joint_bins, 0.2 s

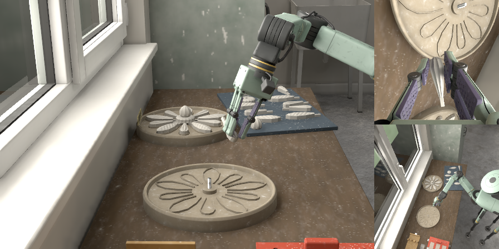R joints 28 107 -74 118 -87 82 -32, 635 286 126, 31 25 -91, 75 52 40, 24. Torso joints 618. Base. Camera 268 1576 582, 34 -89 -31, -94 -35 -3

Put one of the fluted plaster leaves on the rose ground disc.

81 122 118 77 160 146 67 32 128 128 128 128
